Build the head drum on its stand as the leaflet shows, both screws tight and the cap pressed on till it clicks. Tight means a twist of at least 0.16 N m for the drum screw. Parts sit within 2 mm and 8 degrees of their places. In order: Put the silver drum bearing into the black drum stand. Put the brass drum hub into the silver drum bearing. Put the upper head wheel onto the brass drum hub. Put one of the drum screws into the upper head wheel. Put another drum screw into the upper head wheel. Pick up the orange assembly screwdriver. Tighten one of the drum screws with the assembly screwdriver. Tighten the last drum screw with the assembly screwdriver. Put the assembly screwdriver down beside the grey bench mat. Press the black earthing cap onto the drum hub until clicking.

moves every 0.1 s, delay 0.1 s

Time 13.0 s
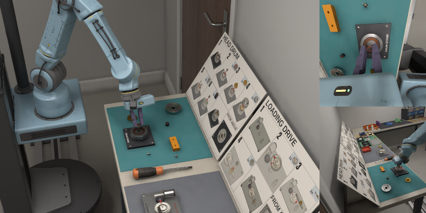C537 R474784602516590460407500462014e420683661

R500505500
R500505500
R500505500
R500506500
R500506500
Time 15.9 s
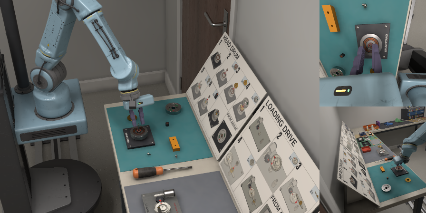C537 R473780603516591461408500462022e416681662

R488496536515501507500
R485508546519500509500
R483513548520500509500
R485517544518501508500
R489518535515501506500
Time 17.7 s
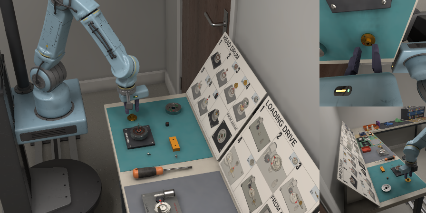C537 R465793631500600500407500464028e417682659

R501508501
R500502501
R500500500
R500500499500500500472
hold
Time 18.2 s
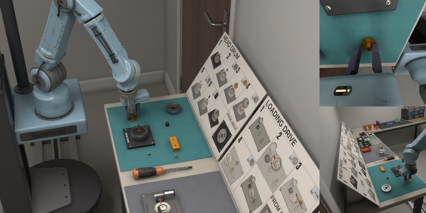C537 R465796631500600500407500463028e419683658

hold
hold
hold
hold
hold
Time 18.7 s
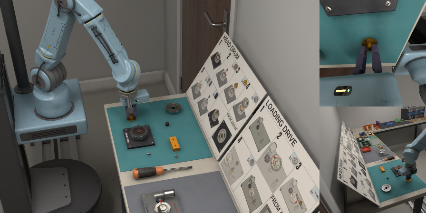C537 R465796631500600500407500463014e419683658

hold
R500494500500502500500
R501487499500505500500
R502483496500515500500
R503484493501526500500
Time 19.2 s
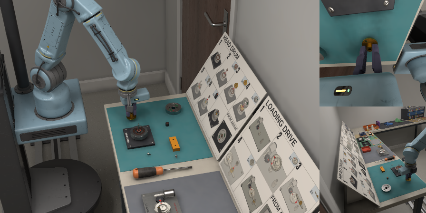C537 R465792631500600500405500469013e416682660

R504486491501533500500e501499507
R504489491500536500500
R505492491500537501500
R504494490500537501500
R505495489500537500500
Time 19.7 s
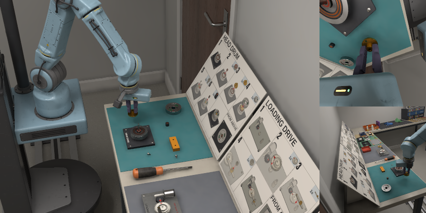C537 R467786626500600500405500533013e418682662

R504494490500538500500
R504494490500538500500
R504494491500537500500
R505494490500537500500
R504494490500538500500
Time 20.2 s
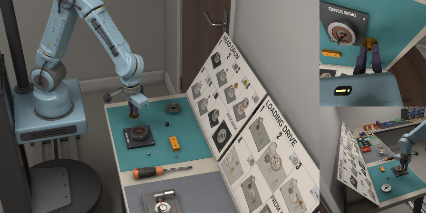C537 R469783621500600500443500582013e420683663

R505494490500538500500
R504494490500537501500
R505495490500537501500
R504494490500538500500
R504494491500538500500
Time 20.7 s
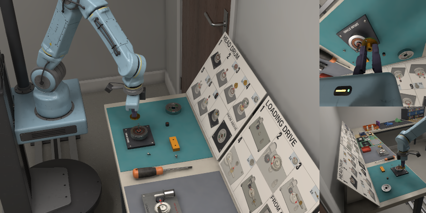C537 R472779615500600500518500598013e425684665

R505494490500538500500
R505495490500538500500
R504494490500537500500e512506506
R504494490501537500500e513506506
R505494490501537500500
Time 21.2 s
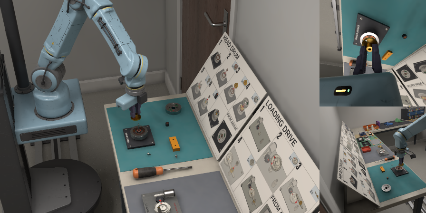C537 R474776610500600500578500563013e431687667

R504495490500538500500
R504496491500537500500
R504499492500534500500
R504503492500528500500
R503507495500518500500
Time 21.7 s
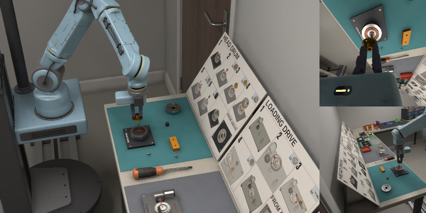C537 R476774605500600500600500506013e437690668

R501509497500509500500
R500506499
hold
R499500500500500500500
hold
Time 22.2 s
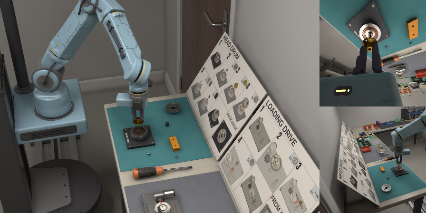C537 R477777604500600500599500488013e440693669

hold
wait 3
R500501500500501500500
R501503501
R501505501500501500500
R500505500500501500500
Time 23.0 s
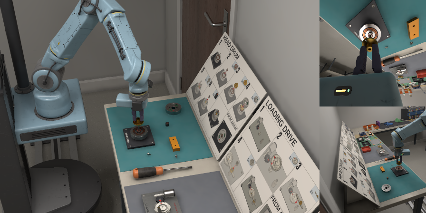C537 R477778604500600500599500486013e441693669

R499505500
R500505500
R500506500
R500506500
R500505500
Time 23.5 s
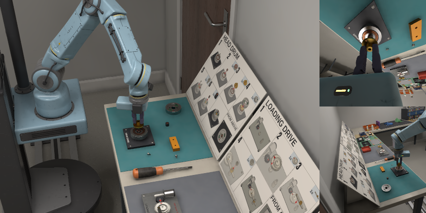C537 R477782604500600500599500486013e442694668

R500505500
R500505500
R500505500
R500505500
R500506500
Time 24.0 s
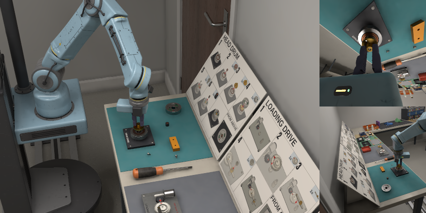C537 R477784604500600500599500486013e443695668

R500506500
R500505500
R500503500
hold
R500501500
hold
hold
R500500500
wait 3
R500500500500500500510
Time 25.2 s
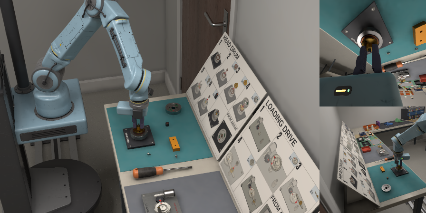C537 R477786604500600500599500486013e444696667

R500501500500500500509
hold
hold
R500500500
R503499499
R504499499
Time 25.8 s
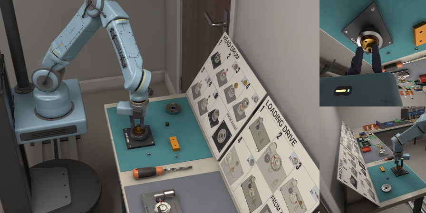C537 R477786604500600500599500486023e445696667

hold
hold
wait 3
R500492500
R502483502500501500540
R509478510502505499540
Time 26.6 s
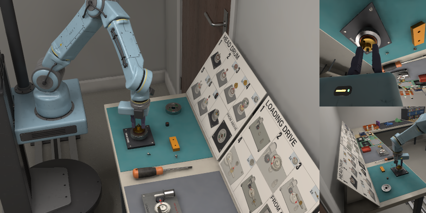C537 R478785604500600500599500486023e444696667

R518480520505510499540
R526491529507516499536
R532503535508520498500
R536510538509522497500
R536510539509522496500
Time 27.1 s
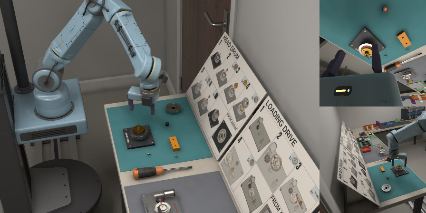C537 R489779615504600508593500464072e445696673

R536509539509522495500
R535509538508521494500
R532511533507519494500
R527513528506516495500
R517514517503510497500
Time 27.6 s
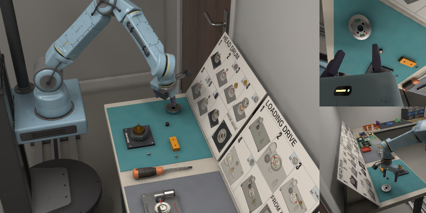C537 R510785636520596519570500428072e453702684

R507514507501505498500e508508508
R501509501
hold
hold
hold
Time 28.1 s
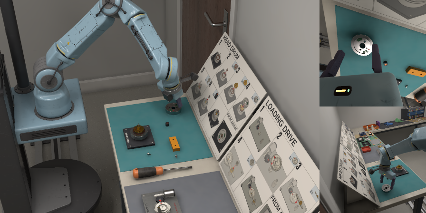C537 R513789639524595520564500423072e455704686

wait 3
R500505499
R500510499
R500514499
R499515500
R499514500
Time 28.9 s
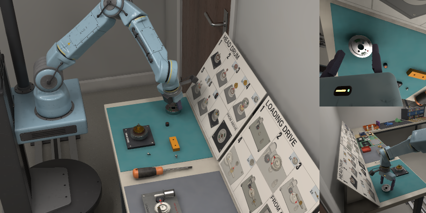C537 R513794639523595520564500424072e457707686

R500510500
R500505500
hold
hold
R500499500500500500478
